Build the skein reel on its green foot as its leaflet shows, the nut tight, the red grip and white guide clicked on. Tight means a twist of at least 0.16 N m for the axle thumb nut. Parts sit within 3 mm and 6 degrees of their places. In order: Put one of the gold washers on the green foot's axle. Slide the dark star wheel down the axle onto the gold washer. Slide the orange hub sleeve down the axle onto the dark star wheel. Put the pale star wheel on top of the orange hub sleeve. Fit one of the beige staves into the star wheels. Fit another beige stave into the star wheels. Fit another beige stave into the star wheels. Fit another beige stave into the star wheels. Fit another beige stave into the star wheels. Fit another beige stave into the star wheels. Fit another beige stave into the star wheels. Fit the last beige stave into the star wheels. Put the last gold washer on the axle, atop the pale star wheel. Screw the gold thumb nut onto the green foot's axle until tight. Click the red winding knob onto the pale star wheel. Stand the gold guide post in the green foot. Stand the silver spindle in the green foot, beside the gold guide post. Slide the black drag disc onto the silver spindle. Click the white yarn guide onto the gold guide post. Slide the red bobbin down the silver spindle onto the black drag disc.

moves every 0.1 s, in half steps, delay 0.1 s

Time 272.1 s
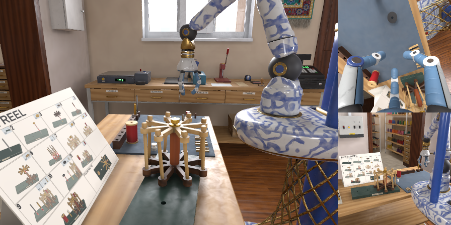C516 R523551509500600499546499411043t500470646i526514647m475515647e583442487

R515552589502532501500
R512554590502532501500
R512556590503532499500
R512556587503532499500
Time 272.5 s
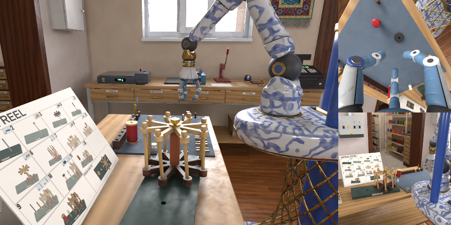C516 R526564531500600499520499402043t500470646i526514647m475515647e578448499

R511556580502530501500
R509548562502522501500
R507540542502514501500
R502522520
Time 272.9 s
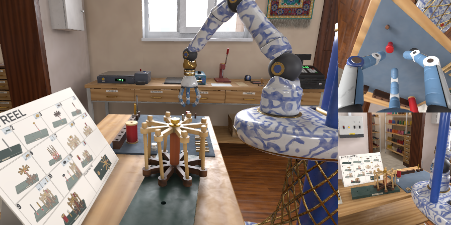C516 R529576548500600499499499400043t500470646i526514647m475515647e573457510

R500508507502502501500
hold
hold
R498498499
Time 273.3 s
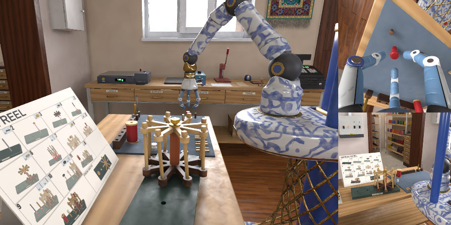C516 R529579551500600499496499400043t500470646i526514647m475515647e572459512

hold
hold
R498498499
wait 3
R500516500t500504500i495498500m505497500
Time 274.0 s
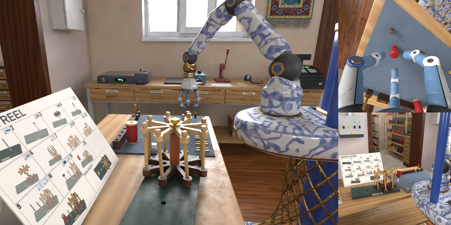C516 R529579551500600500496500400043t500470646i526514647m475515647e572459512

R498534499
R497544501t500504500i495497500m505497500
R500546500t500504501i495497500m505497500
R501542498t500504501i495497500m505497500
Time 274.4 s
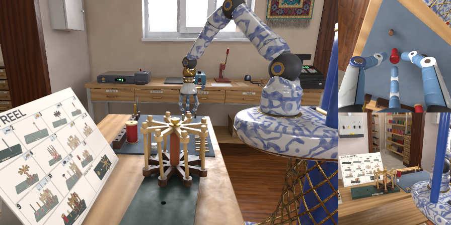C516 R528586551500600499496499400032t500475646i521512647m480512647e570462514

R501536498t500505500i495497500m505497500
R500522500t500506500i495497500m505497500
Rt500506500i495497500m505497500
Rt500506500i495497500m505497500
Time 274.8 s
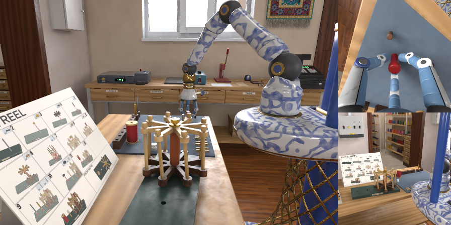C516 R529593551500600499496499400021t500480647i516509647m485509647e567467517

Rt500506499i495497499m505497499
Rt500504498i495497497m505497497
Rt500508495i489494493m511493493
Rt500513493i483490489m517490489
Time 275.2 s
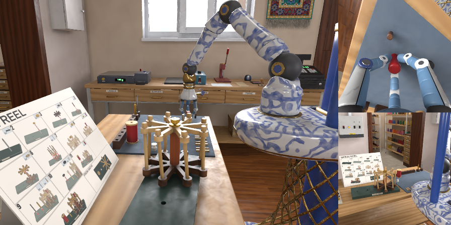C516 R528593551500600500496500400013t500484647i513507647m488507647e567467517

Rt500514493i482490489m518490489
Rm517490489
hold
hold
